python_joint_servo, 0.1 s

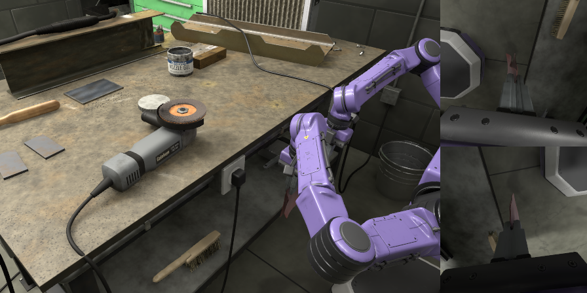R joints 129 13 72 103 -34 -79 12, 405 65 696, 8 14 -99, -100 0 -9, 3. L joints 131 70 67 126 -37 -112 1, 405 253 694, 9 0 -100, 100 0 9, 3. Torso joints 375. Camera 79 936 1350, 54 -61 -58, -75 -67 1
right.servo_j([2.258, 0.223, 1.248, 1.790, -0.599, -1.379, 0.203])
right.gripper.move(0.003)
left.servo_j([2.286, 1.217, 1.170, 2.206, -0.647, -1.957, 0.019])
left.gripper.move(0.003)
torso.move(0.375)

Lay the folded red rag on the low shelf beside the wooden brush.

right.servo_j([2.254, 0.224, 1.245, 1.796, -0.607, -1.371, 0.204])
right.gripper.move(0.000)
left.servo_j([2.279, 1.219, 1.168, 2.208, -0.658, -1.950, 0.016])
left.gripper.move(0.000)
torso.move(0.350)
